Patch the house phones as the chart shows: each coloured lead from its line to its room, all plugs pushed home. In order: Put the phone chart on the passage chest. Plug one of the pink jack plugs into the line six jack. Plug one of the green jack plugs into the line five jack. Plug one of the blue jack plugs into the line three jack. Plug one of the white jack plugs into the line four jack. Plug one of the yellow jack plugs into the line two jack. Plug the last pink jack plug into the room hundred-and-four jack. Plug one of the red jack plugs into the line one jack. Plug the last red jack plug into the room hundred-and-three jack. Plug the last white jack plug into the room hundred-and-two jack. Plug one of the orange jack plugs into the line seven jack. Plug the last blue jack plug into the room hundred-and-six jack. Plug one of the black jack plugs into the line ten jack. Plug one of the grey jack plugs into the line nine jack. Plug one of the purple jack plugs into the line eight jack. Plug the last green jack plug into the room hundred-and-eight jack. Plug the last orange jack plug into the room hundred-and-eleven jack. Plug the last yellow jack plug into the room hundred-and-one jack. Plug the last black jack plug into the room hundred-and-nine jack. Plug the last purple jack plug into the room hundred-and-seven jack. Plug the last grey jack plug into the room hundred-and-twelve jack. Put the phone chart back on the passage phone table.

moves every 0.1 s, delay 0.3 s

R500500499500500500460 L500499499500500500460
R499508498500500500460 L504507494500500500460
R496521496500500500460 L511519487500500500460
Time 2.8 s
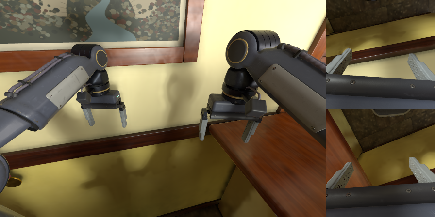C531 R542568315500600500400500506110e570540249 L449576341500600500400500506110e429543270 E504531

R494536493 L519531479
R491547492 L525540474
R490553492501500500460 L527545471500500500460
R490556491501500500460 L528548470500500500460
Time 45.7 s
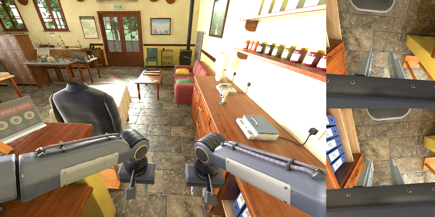C531 R531627307500600500400500506029e572541243 L479627310500600500400500506028e426542255 E504531

B571498497
B567497497
B566498498
B563498498
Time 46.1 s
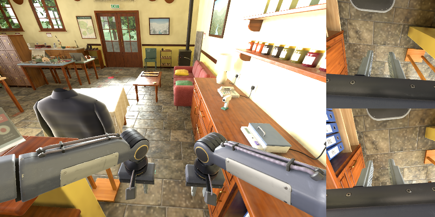C531 R531627307500600500400500506029e572541244 L479627310500600500400500506028e426542255 E504531

B560498498
B558498498
B557499499
B553499499
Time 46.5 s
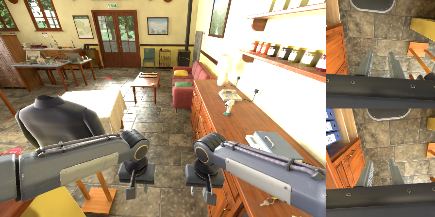C531 R531627307500600500400500506029e573541244 L479627310500600500400500506028e426542255 E504531

B548498499
B546498498
B544498498
B539499499
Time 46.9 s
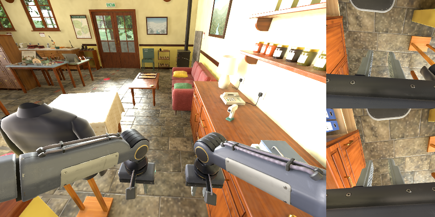C532 R531627307500600500400500507029e573541244 L479627310500600500400500506028e426542256 E504531

B537499499
B533499499
B529499499
B526499499
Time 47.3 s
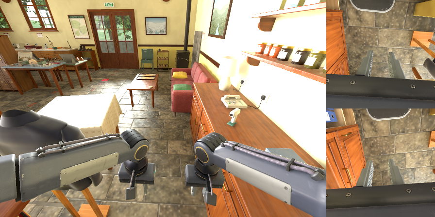C531 R531627307500600500400500507029e573541245 L479627310500600500400500506028e426542257 E504531

B522500499
B518500500
B515500500
B511499500
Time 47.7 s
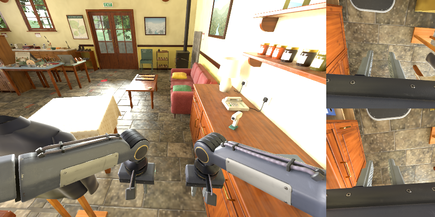C531 R531627307500600500400500506029e573541247 L479627310500600500400500506028e426542258 E504531

B507500499
hold
hold
hold
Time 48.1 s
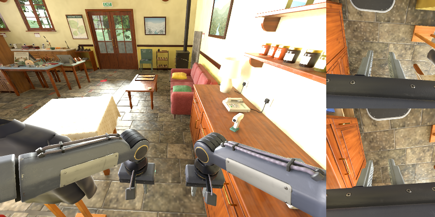C531 R531627307500600500400500506029e573541246 L479627310500600500400500506028e426542258 E504531

hold
hold
B501500500
B503500500
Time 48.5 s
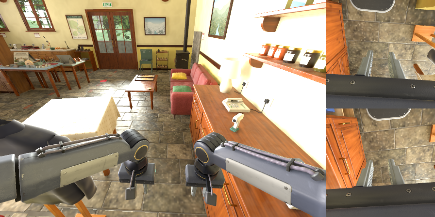C531 R531627308500600500400500506029e573541247 L479627311500600500400500506028e426542259 E504531

B506500500
B510501500
B514501500
B518501500
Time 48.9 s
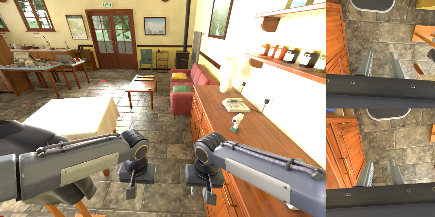C531 R531627308500600500400500507029e573541247 L479627311500600500400500506028e426542259 E504531

B521501500
B525501500
B529501501
B532501501
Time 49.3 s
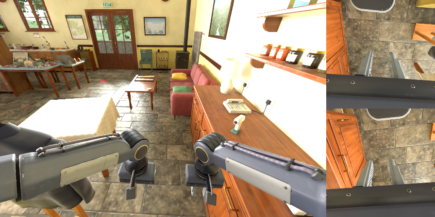C531 R531627308500600500400500506029e573541246 L479627311500600500400500506028e426542258 E504531

B535502500
B538502500
B542502501
B545502501
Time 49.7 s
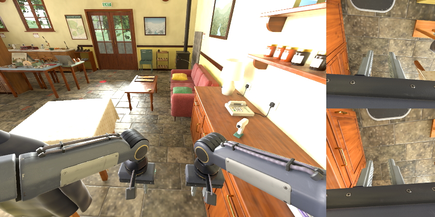C531 R531627308500600500400500506029e573541246 L479627311500600500400500506028e426542257 E504531

B548503500
B550503500
B553502501
B558502501
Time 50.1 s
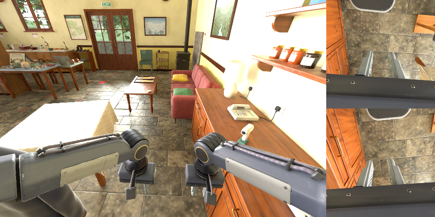C531 R531627308500600500400500506029e573541247 L479627311500600500400500506028e426542259 E504531

B560503500
B562503500
B563503501
B568503501
